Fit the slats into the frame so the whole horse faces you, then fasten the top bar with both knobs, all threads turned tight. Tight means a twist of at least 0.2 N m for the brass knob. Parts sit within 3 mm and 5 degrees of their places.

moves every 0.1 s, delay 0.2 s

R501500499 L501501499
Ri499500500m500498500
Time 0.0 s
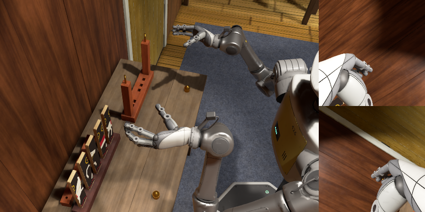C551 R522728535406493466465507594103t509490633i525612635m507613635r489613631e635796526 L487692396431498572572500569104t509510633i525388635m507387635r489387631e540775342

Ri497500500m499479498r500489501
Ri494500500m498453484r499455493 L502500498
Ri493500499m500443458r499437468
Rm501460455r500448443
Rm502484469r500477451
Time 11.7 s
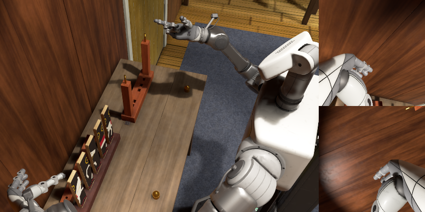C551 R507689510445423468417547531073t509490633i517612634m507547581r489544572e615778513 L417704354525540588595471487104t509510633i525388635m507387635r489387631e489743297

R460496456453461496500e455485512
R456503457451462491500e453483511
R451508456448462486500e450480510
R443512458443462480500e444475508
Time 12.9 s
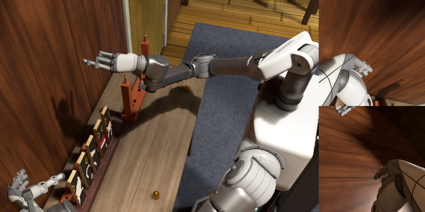C551 R438697458405510529472433432073t509490633i517612634m507547581r489544572e548752512 L417704354525540588595471487104t509510633i525388635m507387635r489387631e489743297

R487540442473504461500e456450474
R498540449479508463500e462451474
R506538457485511466500e468452474
R513536465491514469500e472453473
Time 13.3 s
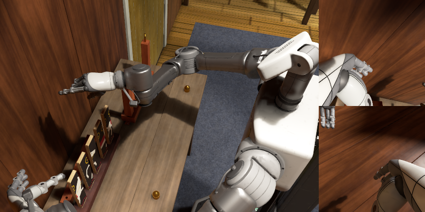C551 R427715432427568507434432467073t509490633i517612634m507547581r489544572e528734502 L417704354525540588595471487104t509510633i525388635m507387635r489387631e489743297

R518532474495516472500e477456473
R520527482499517476500e482460475
R520521489502516480500e485465475
R520517494504516484500e488468477
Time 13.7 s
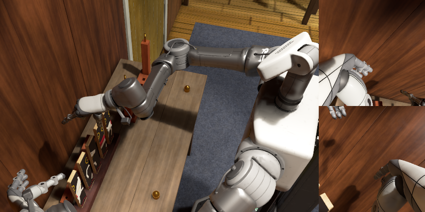C551 R432732416465594505406466492073t509490633i517612634m507547581r489544572e517716492 L417704354525540588595471487104t509510633i525388635m507387635r489387631e489743297

R519512498505515487500e490471478
R517509500505513490500e493475482
R514506501505511492500e496480485
R511504502504508494500e496486487
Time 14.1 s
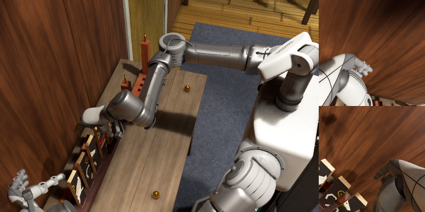C551 R441740413491599514402489514073t509490633i517612634m507547581r489544572e512703483 L417704354525540588595471487104t509510633i525388635m507387635r489387631e489743297

R508501502503506496500e497489490
R506502502
hold
hold
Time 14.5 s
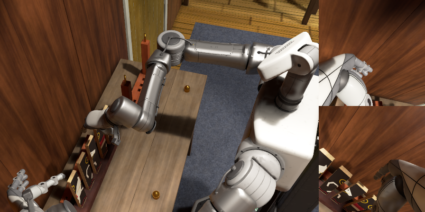C551 R446742414502598520404496526073t509490633i517612634m507547581r489544572e510697478 L417704354525540588595471487104t509510633i525388635m507387635r489387631e489743297

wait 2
L502500500
R503501500
hold
R502500501
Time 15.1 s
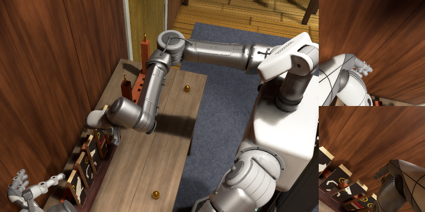C551 R446742414502598521404497527073t509490633i517612634m507547581r489544572e510697478 L417704354525540588595471487104t509510633i525388635m507387635r489387631e489743297

hold
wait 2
R502499501t500502501i499498501
R502492501t501506501i500491502e500485498 Le499498501
R500486501t502509501i500487502e500475498
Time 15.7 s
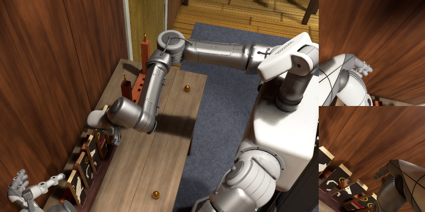C551 R447742414502598521404497527073t509490633i517612634m507547581r489544572e510697478 L417704354525540588595471487104t509510633i525388635m507387635r489387631e489743297

R493490503t501510500i500487500e500480497
R485500506i500490499e499494495
R478516509i500491499e498506493
R475529510t501502499i500491500
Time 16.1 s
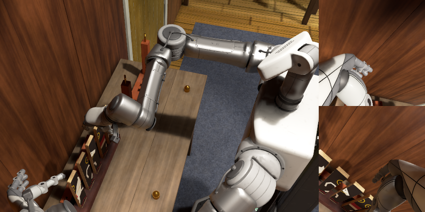C551 R445738415502598521404497527057t510499635i516599636m507547581r489544572e510691478 L417704354525540588595472487104t509510633i525388635m507387635r489387631e489743297

R479535508500500501500t501506500i500490500
R485532506t502509500i500490500
R492529504t502510500i500489500
R497526502500500501500t502510500i500496500
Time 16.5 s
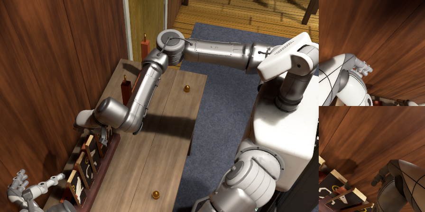C551 R435747418503598521404497527046t511504634i516587635m507547581r489544572e510696475 L416704354525540588595471487104t509510633i525388635m507387635r489387631e489743297

R500523501t502510500i500496500
R501519501t502509500
R502512501t502508500
Rt500502499i500494499m500500499r500500499
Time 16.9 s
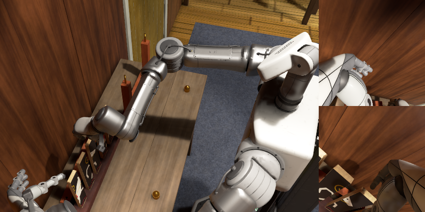C551 R432759419503598521404497527029t513517634i517578635m507547581r489544572e510703474 L417704354525540588595471487104t509510633i525388635m507387635r489387631e489743297

Rt501515497i502481496m500500497r500500497
Rt500501500i499500500m500501500r500499500
Rt500504500i500499500m500500501r500500501
R501501500t499495502i499510502
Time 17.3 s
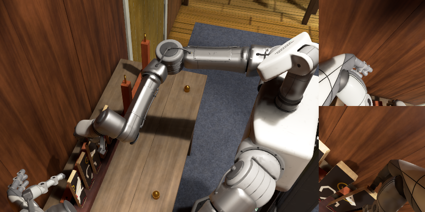C551 R433761419502598521404496527015t515526633i517569634m507547579r489544570e510705474 L417704354525540588595471487104t509510633i525388635m507387635r489387631e489743297

R501502500t500498501i500502501
Rt500502501i499499501
Rt501506500
R502500500t501506500i500495500
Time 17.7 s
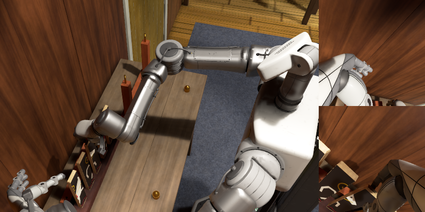C551 R432762419502598521404496527017t515527634i517573635m507547580r489544571e510705474 L417704354525540588595471487104t509510633i525388635m507387635r489387631e489743297

Rt501505500i501494500
Rt501504500i501494500
Rt500504500i500494500
Rt501504500i500494500
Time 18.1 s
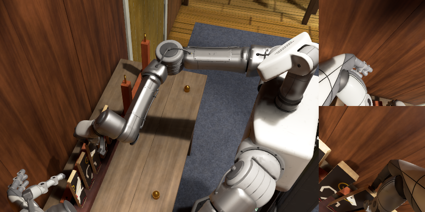C551 R432762419502598521404496527008t516533634i517568636m507547580r489544571e510705474 L417704354525540588595471487104t509510633i525388635m507387635r489387631e489743297

Rt501504500i501494500
Rt501515495i502485494m500500499r500500499
Rt504530487i506471485m500500497r500500497
Rt506542477i509461475m500500496r500500497
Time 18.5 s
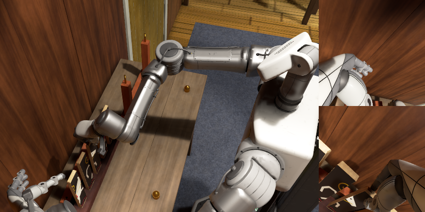C551 R432762419502598521404496527003t516536635i517563637m507547580r489544571e510705474 L417704354525540588595471487104t509510633i525388635m507387635r489387631e489743297

R501499501t505540478i508462476r500500497
R502496501t505541479i508461476m500500497r500500497e498493497
R502491501t505540479m500500497r500500497
R502485500t505540479i508460476m500500497r500500497
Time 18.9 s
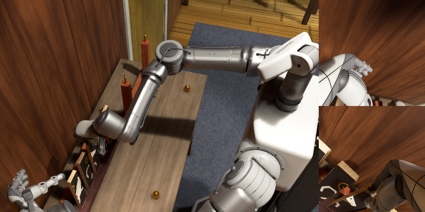C551 R432762419502598521404496527000t517538634i517561635m507547576r489544568e510705474 L417704354525540588595471487104t509510633i525388635m507387635r489387631e489743297

R502480500t505540479m500500497r500501497
R502480500t505540479m500500497r500501497
R503483500t505540479m500500497r500501497
R509489500t505540479m500500497
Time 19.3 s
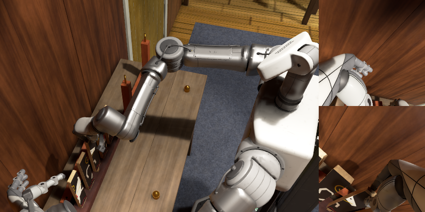C551 R433756419502598521404496527000t517538634i518561635m507547573r489544564e510701474 L417704354525540588595471487104t509510633i525388635m507387635r489387631e489743297

R519494499t505540479m500501497r500501498
R531497499t505540479e503495513
R540497503t505540479r500501499e503495518
R540497519t505540479e509498531
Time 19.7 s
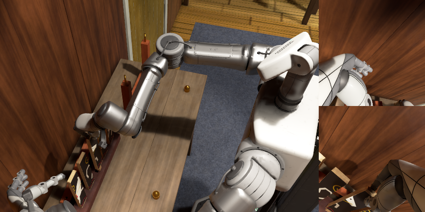C551 R436751418502598521404496527000t517538634i518561635m507548569r489545561e510699476 L417704354525540588595471486104t509510633i525388635m507387635r489387631e489743297

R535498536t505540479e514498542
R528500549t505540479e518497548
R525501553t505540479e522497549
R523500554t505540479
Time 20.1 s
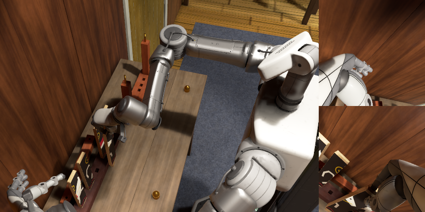C551 R451750425501598521404495527000t517538634i518561635m507548568r489546560e514698490 L417704354525540588595472486104t509510633i525388635m507387635r489387631e489743297

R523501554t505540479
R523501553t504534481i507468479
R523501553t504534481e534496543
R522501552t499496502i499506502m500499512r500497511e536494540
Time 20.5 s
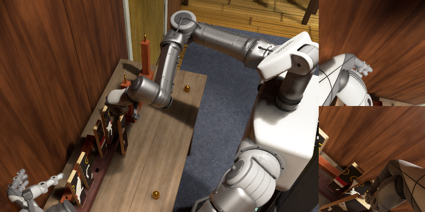C551 R460750447501598521404496527000t518544632i519554633m507548568r489546560e525698511 L417704354525540588595471486104t509510633i525388635m507387635r489387631e489743297

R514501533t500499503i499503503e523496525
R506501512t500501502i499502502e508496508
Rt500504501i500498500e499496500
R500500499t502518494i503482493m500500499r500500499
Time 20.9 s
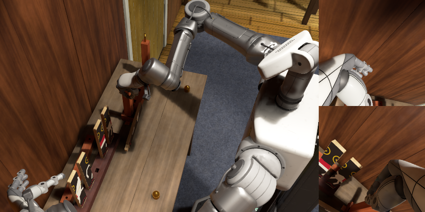C551 R468750467502598521404496527000t517542634i518557635m507547577r489543569e539697526 L417703354525540588595472486104t509510633i525388635m507387635r489387631e489743297

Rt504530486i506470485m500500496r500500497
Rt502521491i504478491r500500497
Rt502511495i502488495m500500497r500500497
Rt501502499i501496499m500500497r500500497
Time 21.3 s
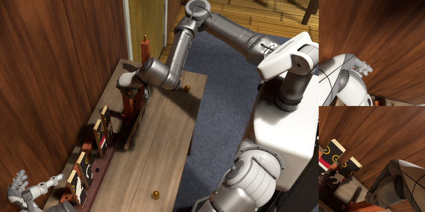C551 R468750467502598521404496527000t518546634i518556636m507547578r489543569e539696526 L417704354525540588595471486104t509510633i525388635m507387635r489387631e489743297

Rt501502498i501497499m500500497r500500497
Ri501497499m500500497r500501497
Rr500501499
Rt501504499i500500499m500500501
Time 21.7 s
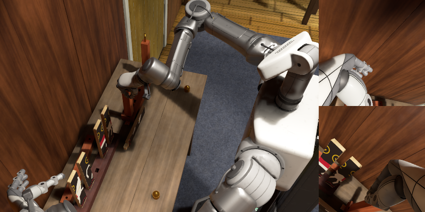C551 R468750467502598521404496527000t517544634i518556636m507547574r489543565e539696526 L417704354525540588595471486104t509510633i525388635m507387635r489387631e489743297

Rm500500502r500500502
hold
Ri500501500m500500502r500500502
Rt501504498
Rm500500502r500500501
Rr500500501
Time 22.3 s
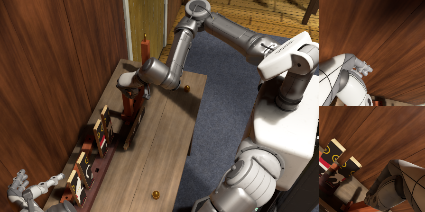C551 R468750467502598521404496527000t517541634i519554635m507547575r489544567e539696526 L417704354525540588595471487104t509510633i525388635m507387635r489387631e489743297

R502501502t501505499
R505500509497500502500t500502499i499505501r500500501
R508499519494500504500t499494500i499513502m500500502r500499503
R512499532490500506500t498488499i497522502m500500504r500499504
R515499543486500507500t498488500i498517500
R517500549484500509500t499493500e567506538
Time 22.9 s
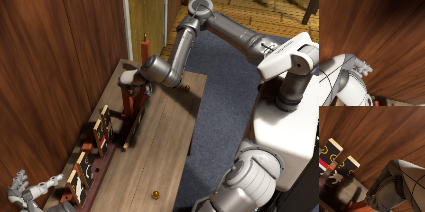C551 R469750470500599517404495527000t517540634i518556636m507547577r489544568e543697530 L416704354525540588595471486104t509510633i525388635m507387635r489387631e489743297

R518504550483500510500e572505533
R517515546484500509500t500501500
R515526540486501508500
R511536529490501506500
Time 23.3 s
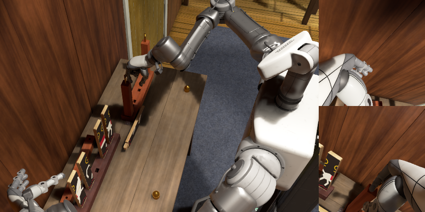C551 R475750488488599496405490529015t515529634i517572636m507547580r489543571e570700546 L417703354525540588595471486104t509510633i525388635m507387635r489387631e489743297

R507543518494500504500
R504546509497500502500
R502547504e502529496
R501547501e498527495
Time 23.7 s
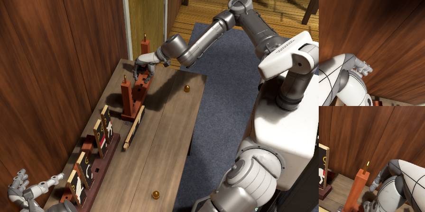C551 R479763501480596481406486531014t515530634i516572636m507547580r489543571e588709550 L417703354525540588595472487104t509510633i525388635m507387635r489387631e489743297

R501547499t500501500
R501546499
R502545500
R502537500
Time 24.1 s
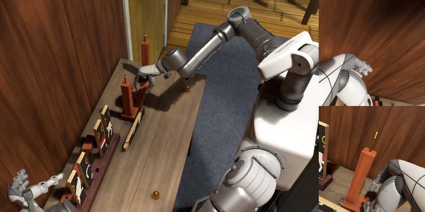C551 R479783502479596480406486531013t515530634i516572636m507547580r489543571e589722548 L417704354525540588595471487104t509510633i525388635m507387635r489387631e489743297

R501527500
R500515500
hold
hold
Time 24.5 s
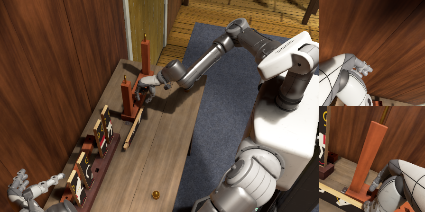C551 R479798502479596480406486531013t515531634i516572636m507547580r489543571e590734545 L417703354525540588595471487104t509510633i525388635m507387635r489387631e489743297

hold
R502509500
R502517499
R502522499e498511495
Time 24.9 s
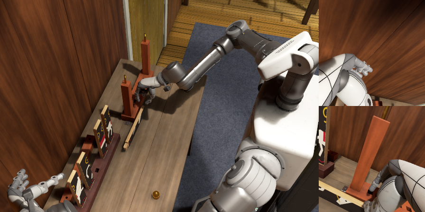C551 R479800502479596480406486531013t515531634i516572636m507547580r489543571e590735544 L417704354525540588595471487104t509510633i525388635m507387635r489387631e489743297

R502522500e498510495
R502520499
R503517499
R503512499
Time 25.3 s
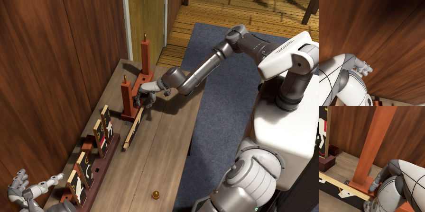C551 R479808501479596480406486531013t515531634i516572636m507547580r489543571e590740542 L417704354525540588595471487104t509510633i525388635m507387635r489387631e489743297

R504510499
R504509499t500500501
R503509499
hold
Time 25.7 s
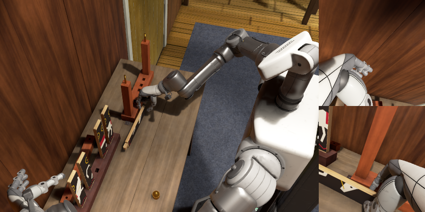C551 R480813501479596480406486531013t515531634i516573636m507547580r489543571e591744540 L417704354525540588595471487104t509510633i525388635m507387635r489387631e489743297

R502503500
hold
Rt501504500i500498500
Rt501506500i500497500
Ri500497500
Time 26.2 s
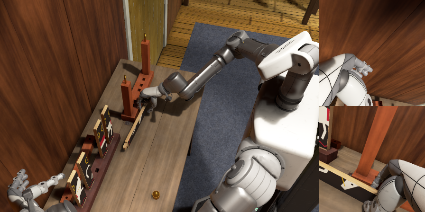C551 R481815501479596480406486531012t515531635i516573636m507547580r489543571e592746540 L417704354525540588595471487104t509510633i525388635m507387635r489387631e489743297

Rt501505500i500496500
Rt501505500i500496500
Rt501505500i501496500
Rt501505500i501495500
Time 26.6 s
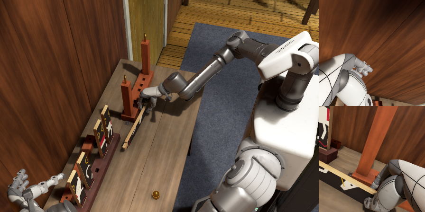C551 R481815501479596480406486531004t516538635i517568636m507547580r489543571e592746540 L417704354525540588595471487104t509510633i525388635m507387635r489387631e489743297

Rt500503499i500496499
Rt502506497i501492497m500500497r500500497
hold
Rt502509498i501492498m500500496r500500497
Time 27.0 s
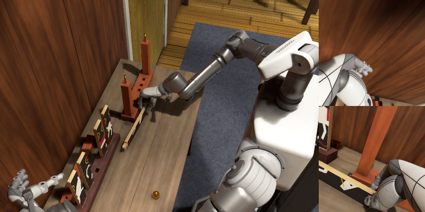C551 R481815501479596480406486531001t517540635i517567636m507547580r489543571e592745540 L417704354525540588595471487104t509510633i525388635m507387635r489387631e489743297

Rt502509498m500500497r500500497
Rt501509498i501491498m500500497r500500497
Rt501508498m500500497r500500497
Rm500500497r500501497
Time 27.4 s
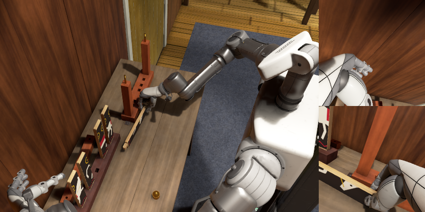C551 R481815501479596480406486531000t517540635i517566636m507548575r489543567e592746540 L417704354525540588595471487104t509510633i525388635m507387635r489387631e489743297

R502497500499501500500
R503490499499501499500t501509497m500500497r500501498
R503482498499502498500
R503476497500502497500t501509497m500500498r500501499
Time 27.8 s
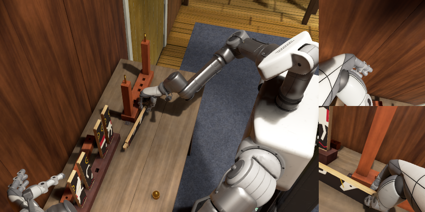C551 R481814501479596479406487532001t517540635i517565636m507548572r489544563e592745540 L417704354525540588595471487104t509510633i525388635m507387635r489387631e489743297

R504472497500502496500e491473511
R505471497500501496500e490472510
R504471497501501497500e492473509
R505472496502500497500
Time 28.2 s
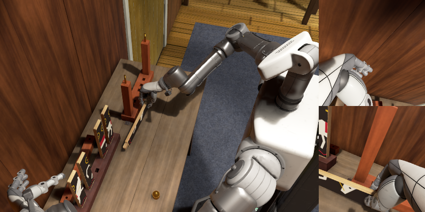C551 R482804500483596480407491535001t517540635i517565636m507548570r489545562e591738543 L417704354525540588595471487104t509510633i525388635m507387635r489387631e489743297

R504471497502500497500
R504471496502500497500
R504471497503500497500
R503471497503500497500
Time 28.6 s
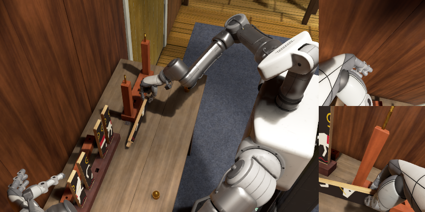C551 R484792498487598482407494535001t517540635i517565636m507548570r489545562e588728546 L417704354525540588595471487104t509510633i525388635m507387635r489387631e489743297

R503471498503499497500
R502471498503499497500e491473504
R502471498503499498500
R502471499504498498500
